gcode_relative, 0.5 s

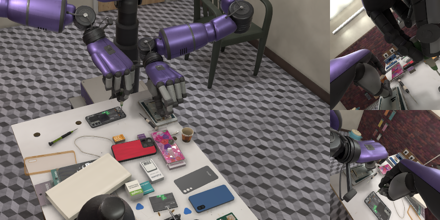R 621 -310 117, 11 2 -99, 93 35 11, 0, tips 28 70 217, 42 92 219, 11 91 219, -18 75 98, -39 73 89. L 764 -168 59, 62 -6 -78, -78 7 -62, 12, tips 29 -54 196, 30 -110 198, 11 -76 130, -17 -70 116, -37 -69 104. Camera 1810 -852 1126, -65 42 -64, 48 87 8

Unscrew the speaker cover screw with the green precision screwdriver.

T1 G91 G1 X2.1 Y4.3 Z0.1 A0.1 B0.0 C-36.0 S0.0
T2 G91 G1 X0.0 Y0.0 Z0.0 A0.0 B0.0 C0.0 S12.1
